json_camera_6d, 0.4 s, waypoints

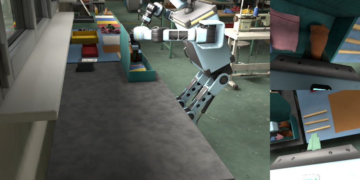R 48 -530 2419, -48 83 27, -17 -39 90, 0. L -7 -267 2263, -5 84 54, -16 -54 82, 24. Base. Camera 710, 2 -92 -40
{"right": {"position": [0.048, -0.530, 2.419], "rotation": [-0.858, -0.391, -0.333, -0.174, -0.389, 0.905], "gripper": 0.000}, "left": {"position": [-0.007, -0.267, 2.263], "rotation": [-0.986, 0.049, -0.158, -0.159, -0.543, 0.824], "gripper": 0.024}, "base": [0.000, 0.000, 0.000]}

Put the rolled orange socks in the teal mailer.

{"right": {"position": [0.048, -0.530, 2.419], "rotation": [-0.858, -0.391, -0.333, -0.174, -0.389, 0.905], "gripper": 0.000}, "left": {"position": [-0.008, -0.245, 2.275], "rotation": [-0.986, 0.046, -0.159, -0.159, -0.545, 0.823], "gripper": 0.023}, "base": [0.000, 0.000, 0.000]}
